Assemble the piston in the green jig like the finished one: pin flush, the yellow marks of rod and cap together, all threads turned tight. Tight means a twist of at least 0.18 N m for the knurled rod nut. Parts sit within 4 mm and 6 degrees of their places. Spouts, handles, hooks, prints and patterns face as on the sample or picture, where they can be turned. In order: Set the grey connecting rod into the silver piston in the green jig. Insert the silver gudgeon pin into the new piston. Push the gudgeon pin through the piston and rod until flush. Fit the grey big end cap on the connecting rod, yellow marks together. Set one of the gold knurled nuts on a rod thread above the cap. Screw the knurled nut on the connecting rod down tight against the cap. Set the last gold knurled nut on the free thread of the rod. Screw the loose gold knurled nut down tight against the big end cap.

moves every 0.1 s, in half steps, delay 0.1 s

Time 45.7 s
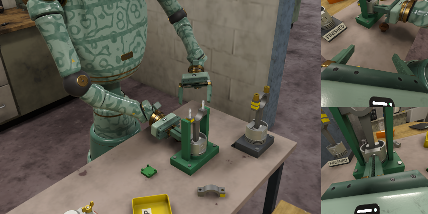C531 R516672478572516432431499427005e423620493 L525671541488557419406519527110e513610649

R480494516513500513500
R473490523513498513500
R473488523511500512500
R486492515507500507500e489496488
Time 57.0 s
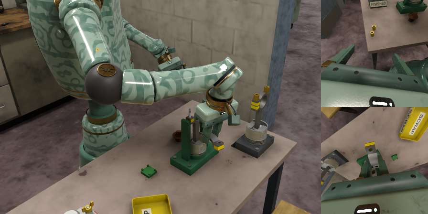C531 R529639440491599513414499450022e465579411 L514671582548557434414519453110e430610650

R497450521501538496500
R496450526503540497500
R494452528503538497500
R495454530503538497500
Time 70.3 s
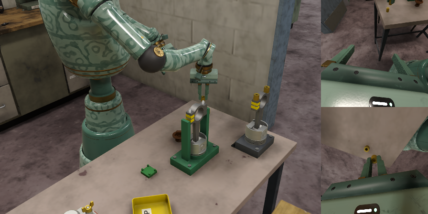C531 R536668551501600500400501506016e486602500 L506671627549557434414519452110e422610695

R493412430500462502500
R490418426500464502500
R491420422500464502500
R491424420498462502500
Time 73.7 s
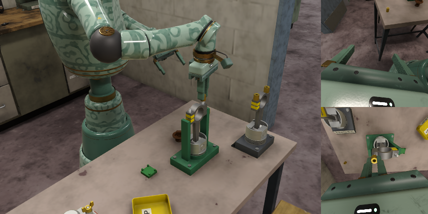C531 R527630481500600499445499416016e460573454 L506671627549557434414519452110e422610695

R500510500
R498508500
hold
hold
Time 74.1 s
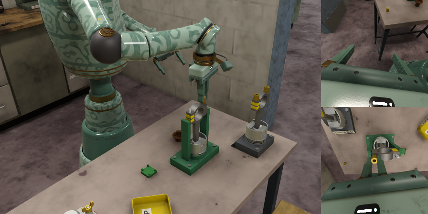C531 R527631480500600499445499416016e460573454 L506671627549557434414519452110e422610695

R500504500
hold
hold
R500504500500542498500
R500504500500588498500
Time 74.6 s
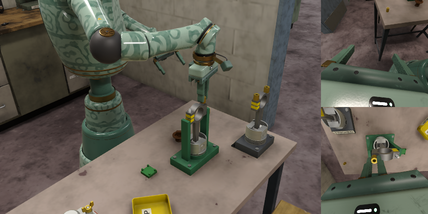C531 R527631480500600499442499418016e460574454 L506671627549557434414519452110e422610695

R500504500500604500500
R498504500500606500500
R498504500498606500500
R498504498498608500500
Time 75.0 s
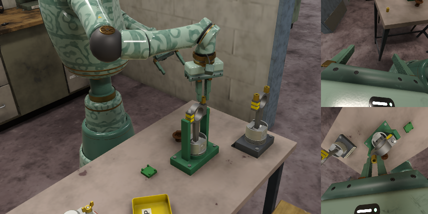C531 R528631481501600499400500491016e461572454 L506671627549557434414519452110e422610695

R498504498500608500500
R498504498500608500500
R498504498500606500500
R496504499500608500500
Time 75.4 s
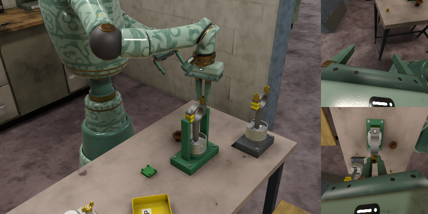C531 R528631481501600499423502564016e461570453 L506671627549557434414519452110e422610695

R496504499500608502500
R496504501500608502500
R498504498500608502500
R496504499500608502500
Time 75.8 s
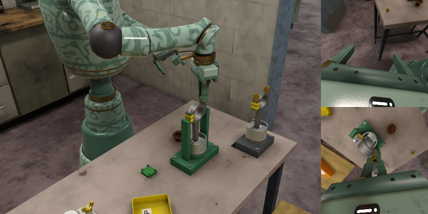C531 R528631481501600499492501600016e461569453 L506671627549557434414519452110e422610695

R496504499500608500500
R496504501500606500500
R498504500502608502500
R498504500502608502500
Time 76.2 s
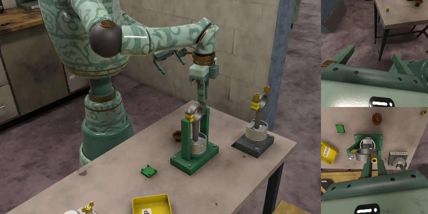C531 R528631480501600499565500576016e461568453 L506671627549557434414519452110e422610695

R498504500500608500500
R498504502500606500500
R498504502500606500500
R498504502500600500500
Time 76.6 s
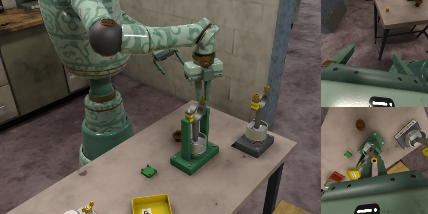C531 R527631480501600499600499507016e461567453 L506671627549557434414519452110e422610695

R498504502500564502500
R500502502500524502500
hold
hold
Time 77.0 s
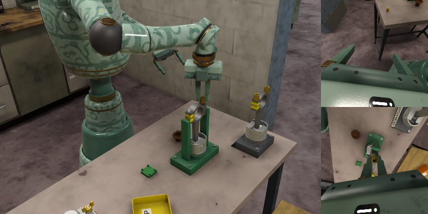C531 R527631480501600499598499478016e461567453 L506671627549557434414519452110e422610695

R500502502500500500512
hold
R500502502
hold
hold
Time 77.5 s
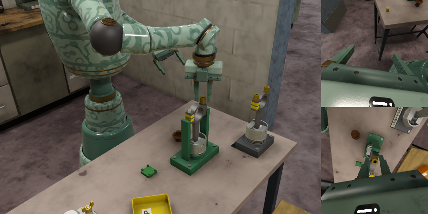C531 R528632481501600499598499478028e461567453 L507671627549557434414519452110e422610695

hold
R500498500500494500500
R500498500500458502500
R500500500500418502500
R500500500502398502500
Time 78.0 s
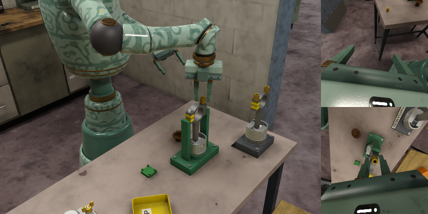C531 R528632480500600499600500500028e462567453 L506671627549557434414519452110e422610695

R500500500502394502500
R500500500500396500500
R498500500500396500500
R498498500500396502500
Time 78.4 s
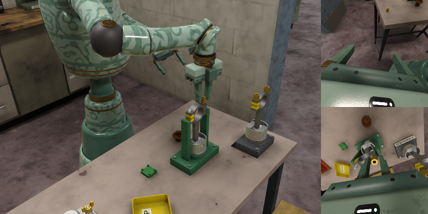C531 R528632481500600499571500570028e461568453 L506671627549557434414519452110e422610695

R500498500500396502500
R500500500500396500500
R500500500500396500500
R500500500500394502500
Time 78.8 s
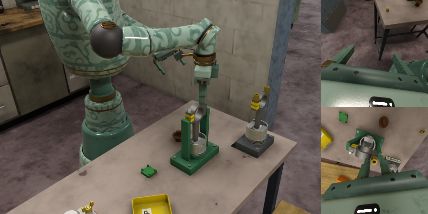C531 R528632481500600499501501600028e461569453 L507671627549557434414519452110e422610695

R500500500500396502500
R500498500500396500500
R498498500500394500500
R498500500500394502500
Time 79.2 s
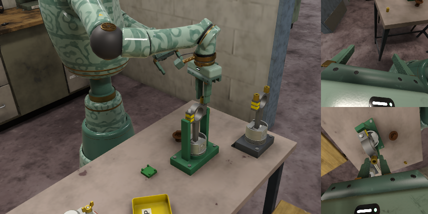C531 R528632481500600499438501578028e461570453 L507671627549557434414519452110e422610695

R500500500500396502500
R500500500500396500500
R500500500500396500500
R498500500500396502500
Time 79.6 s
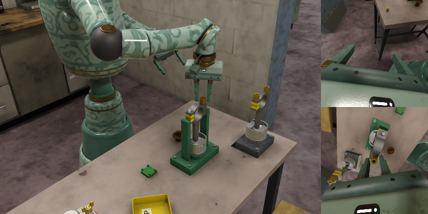C531 R528632481500600499400500501028e461572454 L507671627549557434414519452110e422610695

R500498500500396502500
R500498500500396500500
R500500500500396500500
R500500500500396502500
